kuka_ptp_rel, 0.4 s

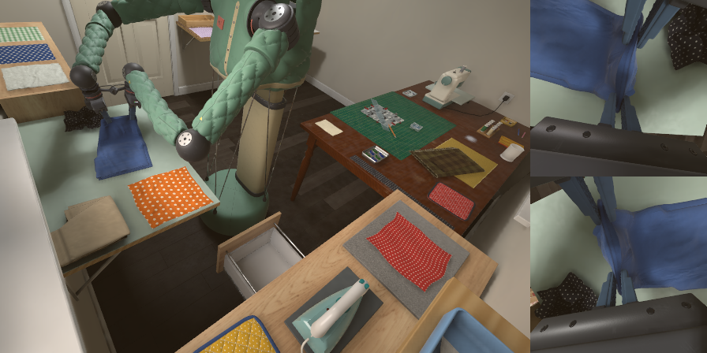R joints 65 43 -88 106 79 -85 -110, 662 -154 904, -20 2 -98, 11 99 -1, 10. L joints 53 17 -84 112 43 -96 84, 563 -142 903, 20 -3 -98, -11 -99 1, 11. Torso joints 835. Base. Camera 837 1038 1663, -53 -50 -69, -78 61 16

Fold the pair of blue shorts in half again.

R: PTP_REL {A1 2.49, A2 -5.26, A3 -0.88, A4 -1.23, A5 0.22, A6 -6.17, A7 4.50}
R: GRIP(7.1)
L: PTP_REL {A1 -0.72, A2 5.93, A3 3.34, A4 4.96, A5 2.01, A6 4.17, A7 -2.17}
L: GRIP(6.3)
SET_base({forward 0.0, left 0.1, turn_left 0.04})
